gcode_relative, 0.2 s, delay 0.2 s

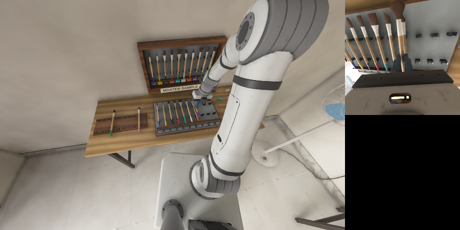R 469 38 63, -5 18 -98, 24 -95 -19, 9. Base. Camera -6 155 655, 55 4 -83, 8 -100 0

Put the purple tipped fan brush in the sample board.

G91 G1 X1.8 Y-7.0 Z-4.5 A0.2 B0.2 C0.0 S0.0
